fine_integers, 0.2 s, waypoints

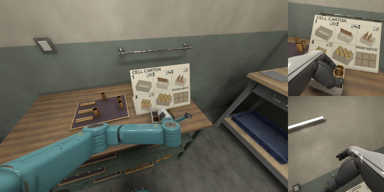R 426 3 592, 35 90 -26, 91 -25 34, 96, tips 15 -12 123, 21 106 124, 4 106 125. L 515 -91 90, 53 -51 -68, -69 -73 1, 15, tips 15 -25 124, 15 -67 125, 6 -45 63. Base. Camera 153 12 545, 73 10 -67, 14 -99 0
42625,313,59181,-15334,-15256,-15101,9600,1502,-1200,12308,2122,10561,12426,404,10631,12533,51472,-9134,9010,24463,-9707,10658,1546,1465,-2530,12448,1490,-6669,12519,623,-4482,6302,0,0,0

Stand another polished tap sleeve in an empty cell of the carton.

42603,327,59186,-15328,-15251,-15119,9600,1500,-1198,12308,2123,10560,12426,403,10630,12534,51403,-9046,6761,24461,-9695,10652,66,1599,-3901,12144,1633,-5348,12237,624,-4488,6298,9,6,-3
